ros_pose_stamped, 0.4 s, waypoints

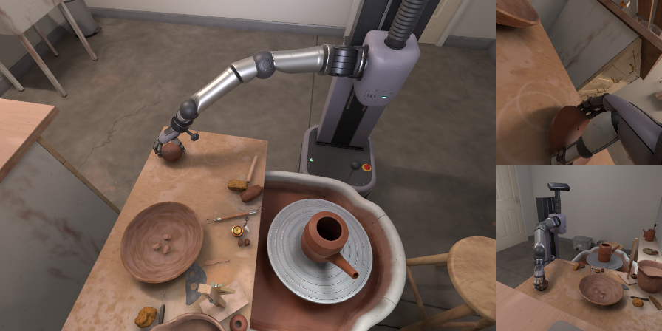R 419 -735 30, 13 -5 -99, 47 -88 10, 79, tips 13 -10 103, 18 80 106, 3 82 106, -11 80 102. Camera 935 -310 819, -54 -13 -83, -19 98 -2
pose: {position: {x: 0.4187, y: -0.7346, z: 0.0301}, orientation: {x: 0.967, y: 0.246, z: 0.055, w: 0.040}}
gripper: {position: 0.0789}
thumb: {thumb_x: 0.0131, thumb_y: -0.0104, thumb_z: 0.1030}
index: {index_x: 0.0180, index_y: 0.0802, index_z: 0.1058}
middle: {middle_x: 0.0030, middle_y: 0.0821, middle_z: 0.1056}
ring: {ring_x: -0.0109, ring_y: 0.0800, ring_z: 0.1023}

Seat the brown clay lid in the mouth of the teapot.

pose: {position: {x: 0.4188, y: -0.7347, z: 0.0298}, orientation: {x: 0.967, y: 0.246, z: 0.054, w: 0.040}}
gripper: {position: 0.0643}
thumb: {thumb_x: 0.0131, thumb_y: 0.0106, thumb_z: 0.1070}
index: {index_x: 0.0177, index_y: 0.0670, index_z: 0.1059}
middle: {middle_x: 0.0031, middle_y: 0.0735, middle_z: 0.1045}
ring: {ring_x: -0.0099, ring_y: 0.0772, ring_z: 0.1022}
